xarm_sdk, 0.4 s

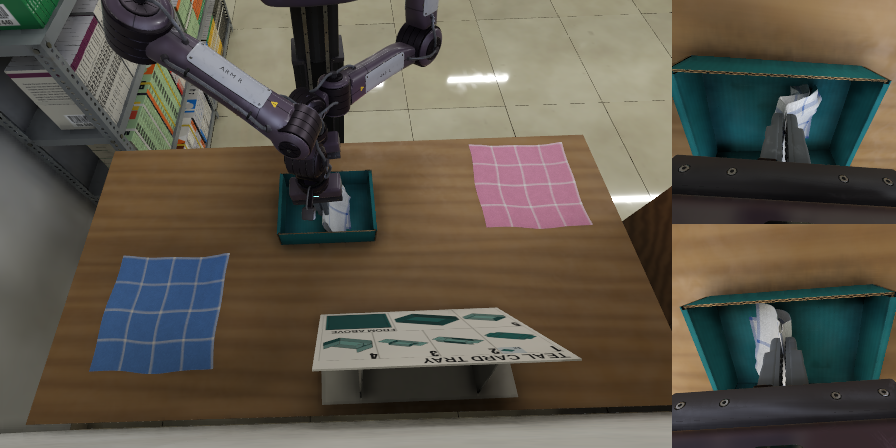R 472 -18 105, -2 11 -99, -5 -99 -11, 3. L 369 -12 104, 14 11 -98, 5 99 11, 3. Base. Camera 921 -5 871, -47 2 -88, 8 100 -2
right.set_servo_cartesian([472.3, -17.6, 104.9, -173.6, 1.6, -2.6])
right.set_gripper_position(24)
left.set_servo_cartesian([368.8, -12.1, 104.1, 173.4, 7.9, 176.3])
left.set_gripper_position(22)
base.move(0.0, 0.0, 0.0)

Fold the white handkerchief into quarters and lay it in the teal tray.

right.set_servo_cartesian([471.8, -48.6, 70.2, -167.9, 1.6, -2.4])
right.set_gripper_position(41)
left.set_servo_cartesian([368.1, -42.6, 69.7, 167.8, 7.4, 175.5])
left.set_gripper_position(3)
base.move(-0.1, -0.2, 0.0)
